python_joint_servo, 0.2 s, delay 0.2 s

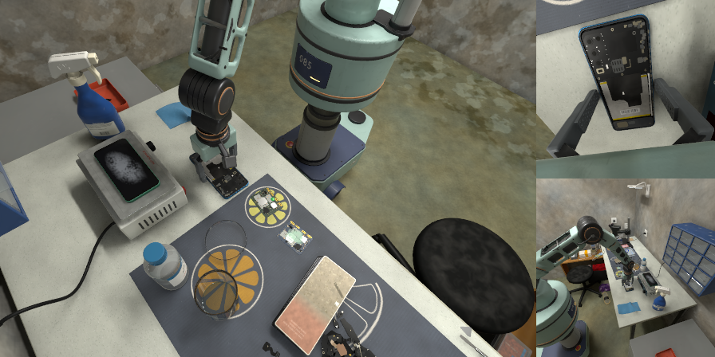R joints -6 56 8 92 -13 33 -68, 608 116 11, 0 0 -100, 100 0 0, 80. Torso joints 129. Camera 805 465 579, -40 -37 -84, -74 66 7
arm.servo_j([-0.099, 0.978, 0.143, 1.610, -0.231, 0.570, -1.191])
arm.gripper.move(0.080)
torso.move(0.129)

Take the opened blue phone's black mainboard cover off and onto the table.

arm.servo_j([-0.095, 0.952, 0.149, 1.620, -0.228, 0.588, -1.193])
